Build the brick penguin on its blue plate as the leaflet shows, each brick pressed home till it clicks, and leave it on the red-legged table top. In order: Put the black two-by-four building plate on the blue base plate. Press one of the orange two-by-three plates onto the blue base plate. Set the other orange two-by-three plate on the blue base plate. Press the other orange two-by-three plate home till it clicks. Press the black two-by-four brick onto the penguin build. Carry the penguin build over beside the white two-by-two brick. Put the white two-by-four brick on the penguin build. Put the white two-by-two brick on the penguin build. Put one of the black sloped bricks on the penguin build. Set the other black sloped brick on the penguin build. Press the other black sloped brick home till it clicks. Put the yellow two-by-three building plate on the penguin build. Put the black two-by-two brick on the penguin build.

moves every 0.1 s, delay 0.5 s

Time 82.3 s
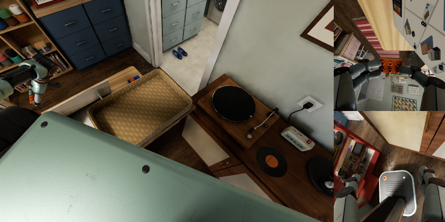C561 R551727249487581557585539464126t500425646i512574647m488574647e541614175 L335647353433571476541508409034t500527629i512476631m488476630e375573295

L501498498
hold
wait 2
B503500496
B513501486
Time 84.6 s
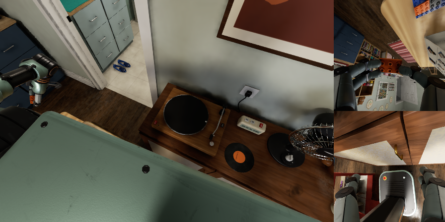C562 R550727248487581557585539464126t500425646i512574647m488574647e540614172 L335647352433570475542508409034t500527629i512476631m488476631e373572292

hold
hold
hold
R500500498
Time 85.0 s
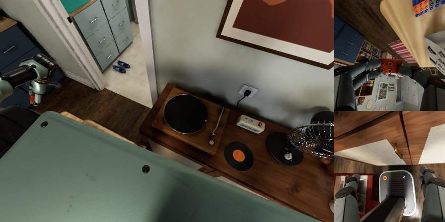C561 R551727250487581557585539464126t500425646i512574647m488574647e542614176 L335647353434571476542509409034t500527629i512476631m488476631e375573296

R501505499e500505500 L501504499e500506500
R501513500e500513500 L501512500e500514500
R501519501e500520500 L501519500e500521500
R500521500e499521500 L501520500e500521500
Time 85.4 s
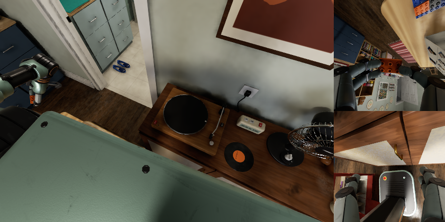C561 R551727249487581557585539464126t500425646i512574647m488574647e541614175 L335647353433571476542508409034t500527629i512476631m488476631e374572294

R500518499e499518499 L501517499e500518500
R500510499e500510499 L501508499e500509500
R501502499
hold
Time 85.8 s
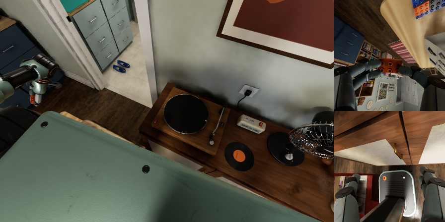C561 R551728249487581557585539464126t500425646i512574647m488574647e541616175 L335647353433571476542508409034t500527629i512476631m488476631e375574295

L501499499
hold
hold
L500502501501500499500
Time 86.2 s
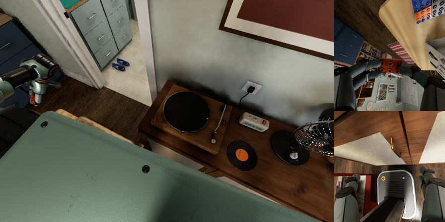C561 R551727250487581557585539464126t500425646i512574647m488574647e541614175 L335647353433571476542508409034t500527629i512476631m488476631e375572295

L500506503502500498500
L500516509510500495500
L498527515520500490500
L496535518527500487500
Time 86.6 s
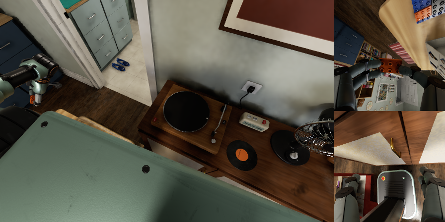C561 R551727249487581557585539464126t500425646i512574647m488574647e541614175 L335647353433571476542508409034t500527629i512476631m488476631e374573295

L497540517532499486500
L501544510532492485500
L505548500528485484500
L512542484519481483500
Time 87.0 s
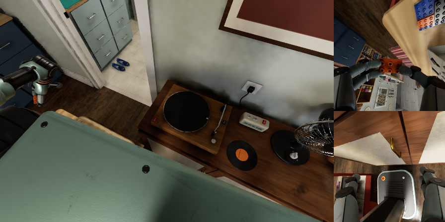C561 R551727249487581557585539464126t500425646i512574647m488574647e541614175 L335654357439578487543518411034t500527629i512476631m488476631e374573294

L519531467509480482500
L522520459499483480500
L522516458492487478500
L519514466490492478500
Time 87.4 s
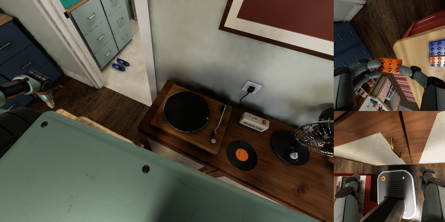C561 R551727250487581557585539464126t500425646i512574647m488574647e541614175 L335673362457589517558542430034t500527629i512476631m488476631e373575289

L517517472491494480500
L514516481495497486500
L509511490498499493500
L504505496
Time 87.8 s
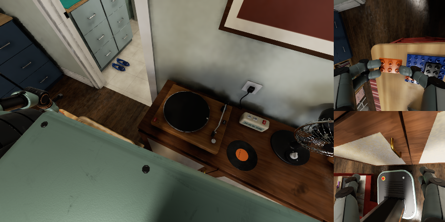C561 R551727250487581557585539464126t500425646i512574647m488574647e541614175 L343684347479597511583524449034t500527629i512476631m488476631e371573286

hold
hold
hold
hold
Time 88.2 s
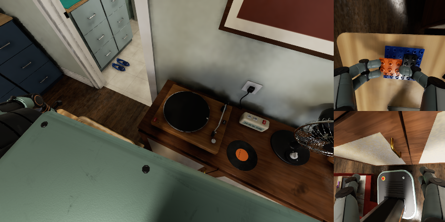C561 R551727250487581557585539464126t500425646i512574647m488574647e541614175 L349691339499600502588502453034t500527629i512476631m488476631e374580283

hold
L500499501
hold
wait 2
L503498502
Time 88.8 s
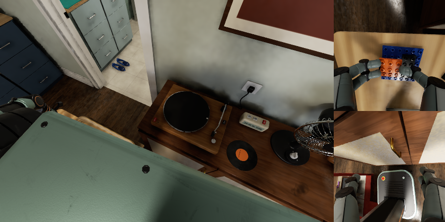C561 R551727250487581557585539464126t500425646i512574647m488574647e541614175 L349691338499600502588501453034t500527629i512476631m488476631e374581283

L505498505501501501500t500493498i500506497m500506498
L506499507
L505499505
L503499502500500501500
hold
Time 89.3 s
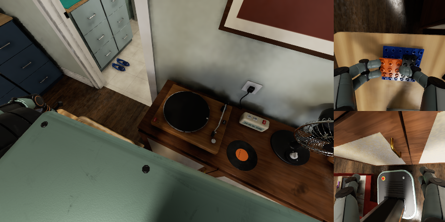C561 R551727250487581557585539464126t500425646i512574647m488574647e541614175 L349691339499600502588502453034t500527629i512476631m488476631e374581283

L501499500
hold
hold
hold
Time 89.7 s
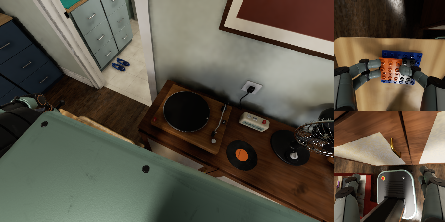C561 R551727250487581557585539464126t500425646i512574647m488574647e541614175 L350691341498600502588503452034t500527630i512477630m488476631e374582283

hold
L501499499
L502499499
hold
